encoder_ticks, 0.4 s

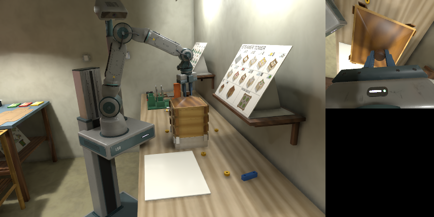R joints -44 10 9 108 1 60 73, 323 352 303, -1 5 -100, 34 94 5, 29. Torso joints 519. Base. Camera 1078 -683 615, -65 70 -29, 74 67 -6
1545,2164,2150,3275,2054,2731,2877,29,519,0,0,2048

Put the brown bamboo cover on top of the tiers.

1545,2164,2150,3275,2054,2730,2877,64,519,0,0,2048
